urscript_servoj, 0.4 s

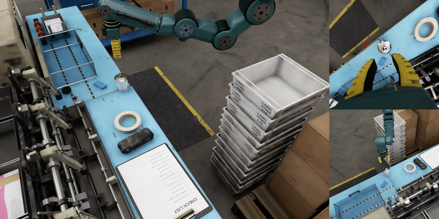R joints 26 42 53 16 0 -111 -6, 462 -289 218, 0 0 -100, 34 94 0, 43. Torso joints 326. Camera 707 624 827, -32 -61 -73, -88 47 0
servoj([0.4479, 0.7395, 0.9245, 0.2777, 0.0013, -1.9411, -0.0999])
rq_move(135)
set_torso([0.326])

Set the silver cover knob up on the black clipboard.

servoj([0.4479, 0.7435, 0.9236, 0.2812, 0.0013, -1.9472, -0.0999])
rq_move(137)
set_torso([0.292])
